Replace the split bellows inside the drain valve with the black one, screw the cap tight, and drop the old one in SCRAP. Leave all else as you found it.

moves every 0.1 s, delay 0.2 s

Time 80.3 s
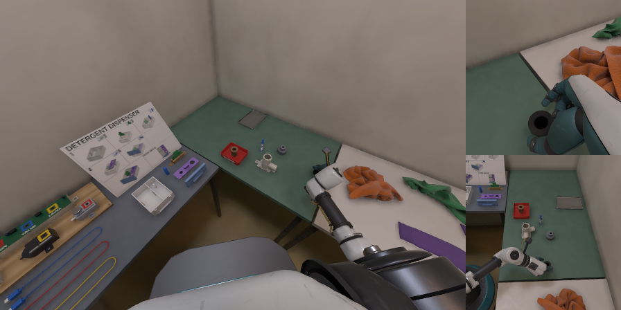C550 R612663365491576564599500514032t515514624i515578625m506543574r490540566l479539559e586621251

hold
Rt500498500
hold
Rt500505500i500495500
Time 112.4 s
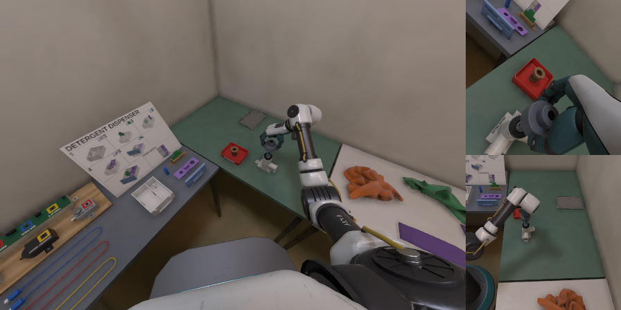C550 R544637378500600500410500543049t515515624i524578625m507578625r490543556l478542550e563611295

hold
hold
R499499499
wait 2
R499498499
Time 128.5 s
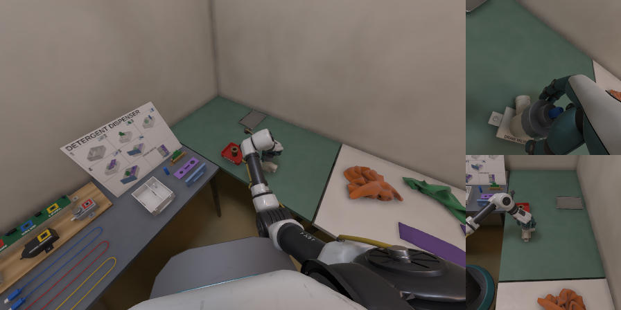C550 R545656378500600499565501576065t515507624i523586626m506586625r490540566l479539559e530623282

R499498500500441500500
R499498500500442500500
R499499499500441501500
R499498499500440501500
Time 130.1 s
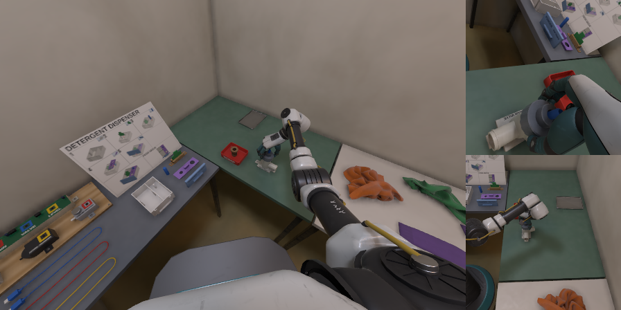C550 R545656378500600500400500494051t514515624i524580626m506579625r490541564l479539558e556602305

R499498499500539500500t503522496i499488499r500500497
R499498498501549500500r500500497l500500498
R499499498501555500500r500500497l500500498
R498499499500558500500
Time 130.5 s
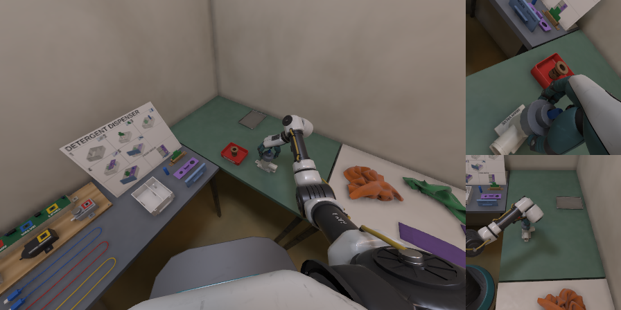C550 R545656378501600500409501542049t515515624i524579626m506578625r490540560l479540555e561614292

R498499499500558500500r500501497l500501498
R498499499500559500500
R498499499500559499500
R498499499500559499500r499501499l500501499
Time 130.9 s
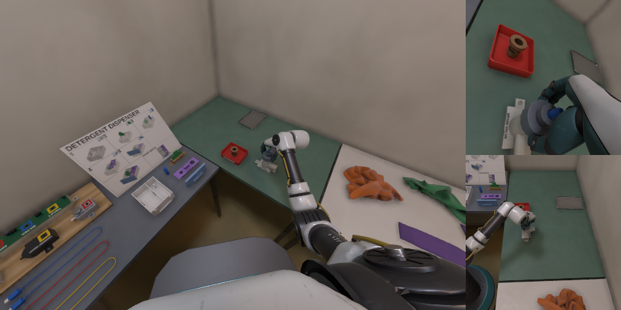C550 R545656378500600500466500594049t514515624i524579626m506578625r490541557l479540552e553625279

R498499500500559499500
R498499500500559499500
R498499500500559499500t504523495r500501499l500501499
R498499500499560499500
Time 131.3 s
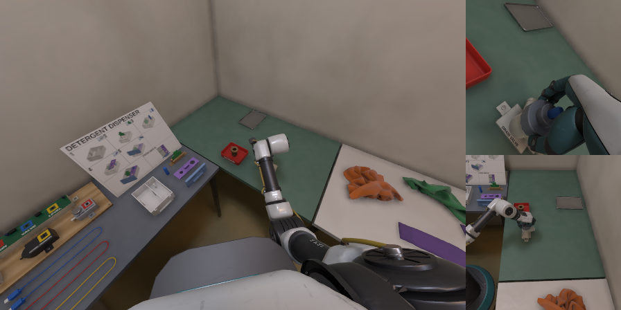C550 R545656378499600500535500594049t514515624i524579626m506578625r490542556l478541551e539626277

R498499500499559499500
R499499500499558499500
R499498500499558499500
R499498500499546499500t503512499i499494499m500495499
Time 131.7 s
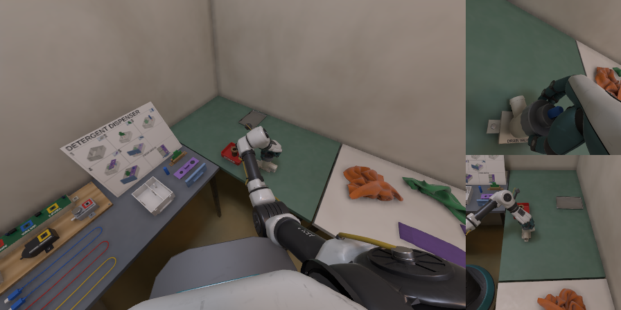C550 R545656378500600501592500539049t514515624i524579626m506578625r490543556l478542551e527620286

R499498500499526500500t501500500i500500501m500499500
R499498499499509500500t500498500i500502500m500502500
Rt501496500i500504500m500504500
Rt502493500i500508499m500508500r500499502l500499501
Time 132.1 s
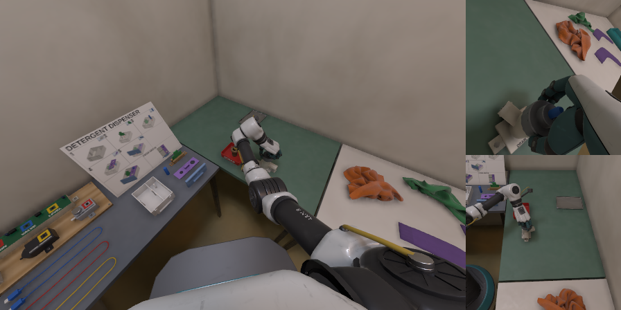C550 R545656378500600501599500488052t513513624i524580626m506580625r490543556l478542551e525607300

Rt502493500i500506500r500498506l501497503
Rt501496500i500503500m500503500r500499505l500499504
R499498499500497500500t501499500r500499503l501499503
R499498499500479500500t500501500r500500502l501499506
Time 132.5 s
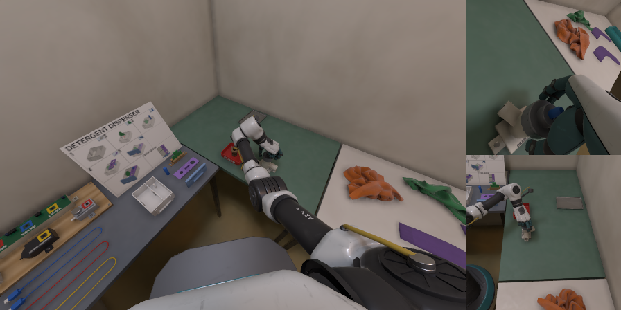C550 R545656378500600500599500487066t515506624i524587626m506587625r490541560l478540553e524607300

R499498499500459500500r500500502
R500499497500447500500r500500502
R500498498500442500500r500500502
R500498498500440500500r500500502
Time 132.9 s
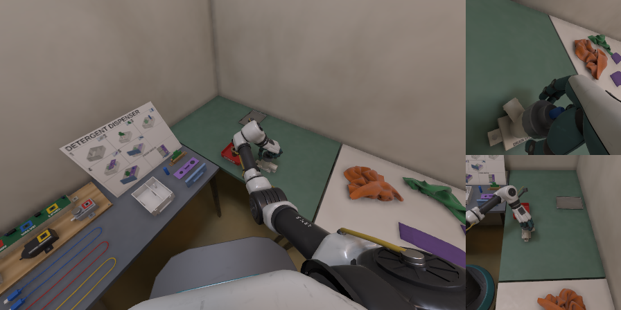C550 R545656378500600500595500532065t515507624i524587626m506586625r490541563l479539559e526617290

R500498499501440500500r500500502
R500498499501440500500r500500502
R500498500500439500500
R499498500500441500500
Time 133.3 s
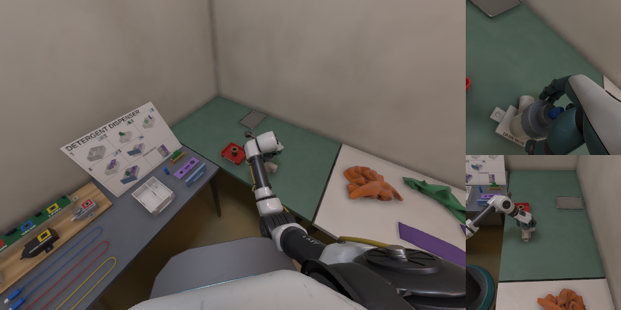C550 R545656378500600500549500587065t515507624i524587626m506586625r490541565l479539559e533624280

R499499499500442500500
R499499499500442500500
R499497499500441501500
R499498499499442501500
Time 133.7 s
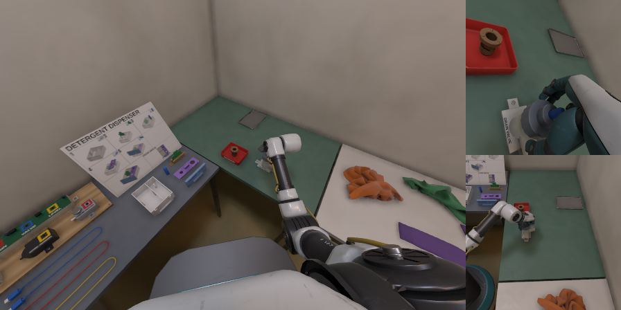C550 R545656378501600500470500596065t515507624i524587626m506586625r490541566l479539559e549626277

R500498499499441501500
R500497500499445501500
R500497500499450501500
R499497499499456500500t500506500i500496500m500495500
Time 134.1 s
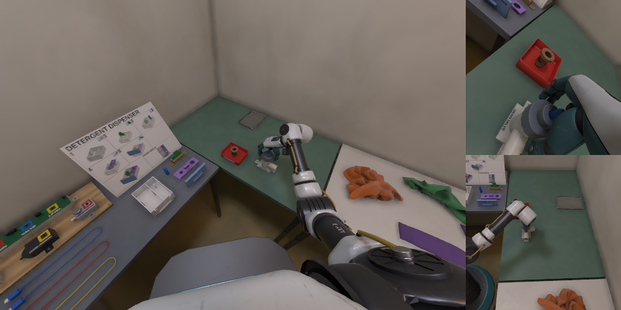C550 R545656378501600500407501537065t515507624i524587626m506586625r490541566l479539559e560614293

R498497498500469501500t500512500i500489500m500488500
R498497498500484500500i500489500
R500498497500495500500t500499500i500495500m500495500
R500497498500501500500t500502500
